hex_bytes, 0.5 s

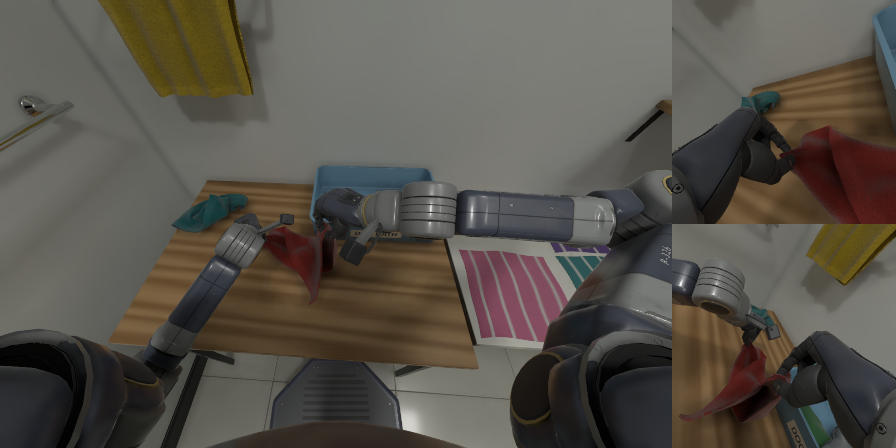R -22 386 282, -26 96 12, -68 -26 68, 0, tips 15 37 124, 17 55 124, 7 45 63, -10 43 56, -22 42 51. L -215 542 371, 5 98 20, 51 15 -85, 0, tips 16 -38 123, 16 -55 124, 7 -45 63, -11 -43 56, -22 -42 51. Base. Head 0 52. Camera 615, 0 79 61, 100 0 0

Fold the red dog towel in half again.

81885392F8288D988AFFF8008008008008008008008008008008008008008008007D074151D95E82C925FFF800800800800800800800800800800800800800800800800800800800800
